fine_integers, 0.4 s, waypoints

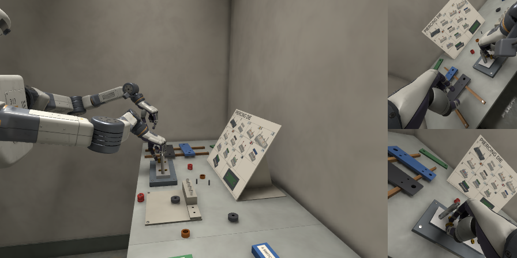R 600 146 839, 7 0 -100, 99 -14 7, 1, tips 15 35 124, 16 58 125, 7 44 68, -10 41 60, -22 40 54. L 593 359 943, 0 0 -100, -88 47 0, 11, tips 15 -28 124, 15 -66 125, 6 -43 74, -10 -40 66, -21 -39 59. Base. Camera 431 -903 1209, 30 93 -22, 95 -31 0
60029,14637,83855,23432,20279,842,107,1537,3489,12357,1582,5807,12512,675,4385,6802,-1000,4129,6013,-2158,4008,5423,59329,35941,94299,16109,-26947,4,1133,1511,-2810,12385,1507,-6576,12520,619,-4309,7388,-982,-4024,6581,-2096,-3914,5915,0,0,0

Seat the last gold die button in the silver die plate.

59726,14365,83663,23198,19981,4304,0,1595,3777,12276,1581,5511,12420,671,4387,6815,-1014,4137,6024,-2122,4004,5423,59329,35905,94317,16111,-26949,-2,1110,1490,-2841,12390,1524,-6517,12531,606,-4324,7415,-987,-4015,6579,-2133,-3925,5859,1,1,-3
